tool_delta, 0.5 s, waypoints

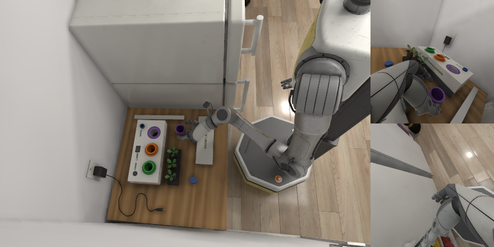R 404 1243 733, -95 29 -13, 17 81 56, 104, tips 9 -10 133, 25 112 135, 7 113 135, -11 113 131. L -150 1096 431, -69 61 38, 47 -2 88, 43, tips 12 -11 134, 16 -92 136, 7 -47 80, -11 -43 71. Base. Camera 2046, -12 92 39, 99 13 0

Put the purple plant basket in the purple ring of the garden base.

R500500500t500500500i500500500m500500500r500500500 L496500525500500500498t500497500i500503500m500500500r500500501 B500500500
